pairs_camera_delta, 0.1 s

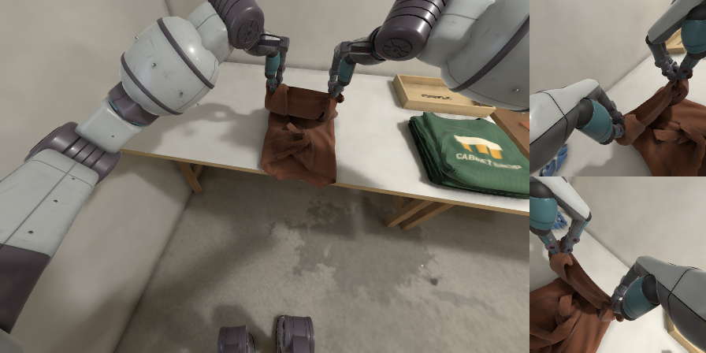R 215 -270 559, -1 42 91, -7 -90 42, 0, tips 21 47 153, 29 64 155, 4 59 154. L 33 -299 581, 8 44 90, -43 83 -36, 0, tips 20 -45 153, 31 -60 154, 3 -60 154. Base. Head 0 55. Camera 495, 0 -58 -82

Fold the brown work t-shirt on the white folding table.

R: position x=+0 y=-1 z=+5 rotation rx=-0.3 ry=+0.0 rz=+0.0 thumb thumb_x=+5 thumb_y=+32 thumb_z=-14 index index_x=+0 index_y=-23 index_z=-11 middle middle_x=+3 middle_y=-11 middle_z=-6 | L: position x=+0 y=-1 z=+5 rotation rx=-0.3 ry=+0.0 rz=+0.0 thumb thumb_x=+6 thumb_y=-35 thumb_z=-15 index index_x=-3 index_y=+23 index_z=-11 middle middle_x=+4 middle_y=+10 middle_z=-6 | base forward=-10 left=+2 turn_left=+0.1
